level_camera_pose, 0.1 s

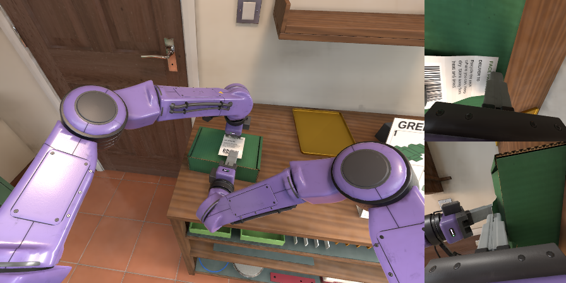R 67 513 430, 29 9 95, -2 100 -8, 0. L 82 512 533, 9 93 36, 21 -37 90, 0. Base. Head 12 46. Camera 605, 0 72 70, 100 0 0
R517628357529509595498600492000 L520628383509593536521463590000 B500500500 E500500

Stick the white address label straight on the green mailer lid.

L520629383 E499500
